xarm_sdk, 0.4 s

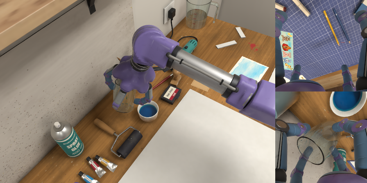R 795 -448 877, 38 2 -92, 6 100 5, 79, tips 0 -49 177, 50 0 178, 0 49 178, -49 0 177. L 736 258 892, 0 0 -100, 0 -100 0, 195, tips 0 110 179, 110 0 179, 0 -110 179, -110 0 179. Camera 528 -40 1508, 28 -54 -79, -93 -37 -8
right.set_servo_cartesian([794.9, -448.1, 877.0, 177.1, 22.3, 175.3])
right.set_gripper_position(343)
right.move_thumb(0.0, -48.9, 177.4)
right.move_index(50.1, -0.1, 177.8)
right.move_middle(0.0, 49.4, 177.8)
right.move_ring(-48.5, 0.2, 177.3)
left.set_servo_cartesian([736.5, 258.1, 892.1, -180.0, 0.0, 0.0])
left.set_gripper_position(850)
left.move_thumb(0.0, 109.8, 178.8)
left.move_index(109.9, 0.0, 178.8)
left.move_middle(0.0, -109.9, 178.8)
left.move_ring(-109.9, 0.0, 178.8)

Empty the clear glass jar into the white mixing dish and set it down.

right.set_servo_cartesian([803.0, -456.5, 867.1, 191.4, 24.3, 199.3])
right.set_gripper_position(278)
right.move_thumb(0.0, -31.0, 170.6)
right.move_index(19.2, 3.8, 164.9)
right.move_middle(5.8, 20.4, 165.7)
right.move_ring(-24.5, -1.8, 169.2)
left.set_servo_cartesian([736.3, 258.2, 892.2, -180.0, 0.0, 0.0])
